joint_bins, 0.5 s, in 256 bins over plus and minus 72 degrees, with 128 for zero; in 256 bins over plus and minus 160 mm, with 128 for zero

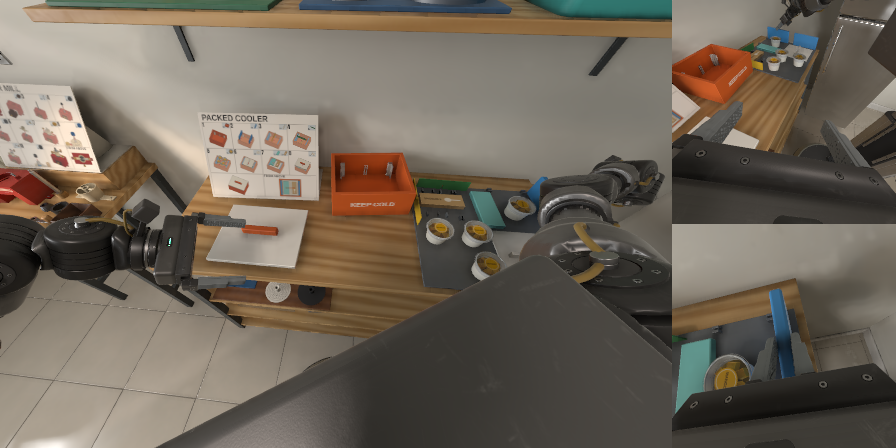R joints 48 56 95 35 33 -68 74, 314 -954 99, 59 -32 -74, -48 -87 0, 21. L joints 51 37 -38 126 -67 13 -117, 400 49 270, -14 -89 -43, -97 21 -13, 110. Torso joints 795. Base. Camera 119 -31 644, 56 -25 -79, -41 -91 0

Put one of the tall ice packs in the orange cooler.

134 124 110 144 142 114 125 0 128 128 128 128 128 128 128 255 128 128 128 128
